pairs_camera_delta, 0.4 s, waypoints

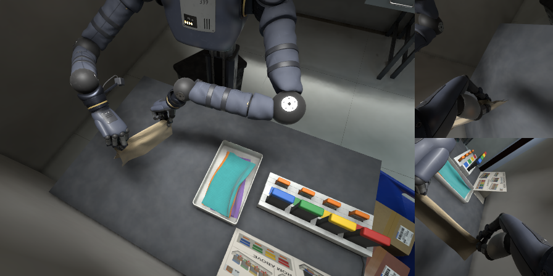R -290 24 739, -15 74 66, 79 49 -37, 0, tips 17 35 124, 24 50 126, 7 49 124, -10 43 56, -22 42 51. L -162 -62 876, -8 74 67, 81 44 -38, 0, tips 15 -36 125, 23 -49 125, 8 -49 126, -10 -42 56, -22 -42 51. Base. Camera 891, -6 -48 -88

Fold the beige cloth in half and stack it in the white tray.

R: position x=+1 y=+1 z=+30 rotation rx=+8.0 ry=+5.9 rz=+0.9 thumb thumb_x=+0 thumb_y=+17 thumb_z=-6 index index_x=-3 index_y=-9 index_z=-4 middle middle_x=-1 middle_y=-7 middle_z=-4 ring ring_x=-1 ring_y=+0 ring_z=-1 little little_x=+1 little_y=-1 little_z=+1 | L: position x=+10 y=-29 z=-6 rotation rx=+11.7 ry=+7.1 rz=+1.1 grip=+1 thumb thumb_x=+2 thumb_y=-21 thumb_z=-8 index index_x=-3 index_y=+10 index_z=-4 middle middle_x=-2 middle_y=+9 middle_z=-5 ring ring_x=+0 ring_y=+0 ring_z=+0 little little_x=+0 little_y=+0 little_z=+0
